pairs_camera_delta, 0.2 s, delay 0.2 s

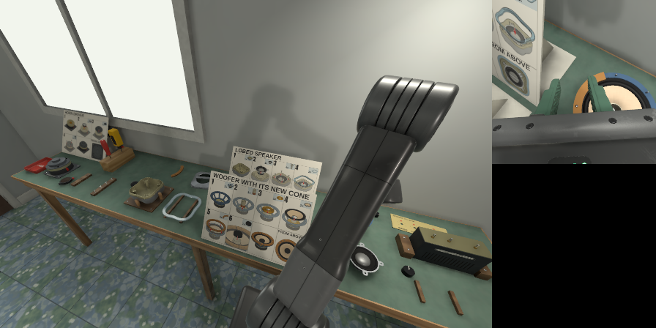R 383 123 809, -20 17 97, 95 -19 23, 38. Base. Camera 758, 0 -81 -59

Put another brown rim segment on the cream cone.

position x=-20 y=-46 z=-29 rotation rx=-3.6 ry=-13.0 rz=-11.2 | base forward=+0 left=+0 turn_left=+0.0
